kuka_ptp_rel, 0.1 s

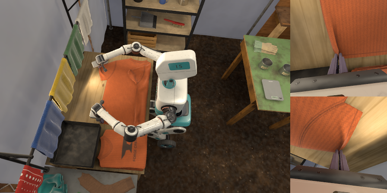R joints 102 17 -113 50 -94 82 -89, 677 -275 818, 24 -36 -90, 85 53 2, 4. L joints 111 36 -116 77 -70 81 -53, 551 250 814, 1 1 -100, -100 -1 -1, 5. Torso joints 198. Base. Camera 239 747 2304, -1 -46 -89, -99 -9 6

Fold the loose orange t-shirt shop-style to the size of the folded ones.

R: PTP_REL {A1 0.05, A2 0.18, A3 -0.01, A4 0.22, A5 -0.02, A6 -0.02, A7 0.04}
R: GRIP(5.9)
L: PTP_REL {A1 0.12, A2 0.25, A3 -0.03, A4 0.51, A5 -0.07, A6 -0.05, A7 0.24}
L: GRIP(6.6)
